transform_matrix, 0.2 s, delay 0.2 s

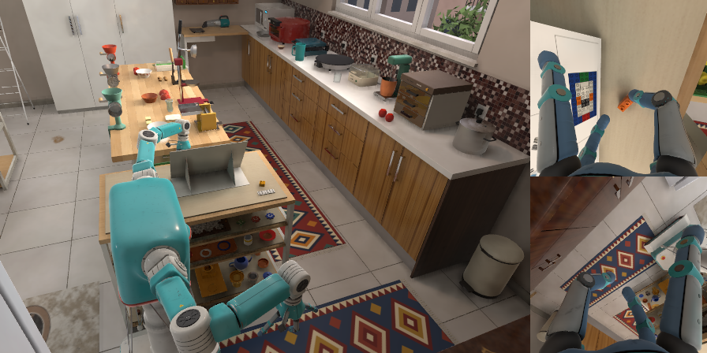R 358 -514 230, 1 0 -100, -7 100 0, 18, tips 0 -15 123, 95 0 110, 0 16 123, -96 0 108. L 276 753 85, -7 -21 -98, -75 65 -8, 42, tips 0 28 123, 92 0 112, 0 -28 123, -95 0 110. Base. Camera 23 -1069 1202, 32 76 -56, 93 -37 4
right matrix: -0.997 -0.071 0.008 0.358 -0.071 0.998 -0.001 -0.514 -0.007 -0.002 -1.000 0.230; gripper: 0.018; thumb: 0.000 -0.015 0.123; index: 0.095 0.000 0.110; middle: 0.000 0.016 0.123; ring: -0.096 0.000 0.108
left matrix: -0.656 -0.751 -0.074 0.276 -0.727 0.655 -0.209 0.753 0.205 -0.083 -0.975 0.085; gripper: 0.042; thumb: 0.000 0.028 0.123; index: 0.092 0.000 0.112; middle: 0.000 -0.028 0.123; ring: -0.095 0.000 0.110
base: 0.000 0.000 0.000

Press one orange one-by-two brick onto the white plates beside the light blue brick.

right matrix: -0.997 -0.071 0.008 0.358 -0.071 0.997 -0.001 -0.514 -0.008 -0.002 -1.000 0.230; gripper: 0.019; thumb: 0.000 -0.016 0.123; index: 0.097 0.000 0.108; ring: -0.096 0.000 0.109
left matrix: -0.580 -0.813 -0.049 0.290 -0.789 0.575 -0.218 0.758 0.205 -0.088 -0.975 0.068; thumb: 0.000 0.027 0.123; index: 0.096 0.000 0.108; middle: 0.000 -0.028 0.124; ring: -0.097 0.000 0.108
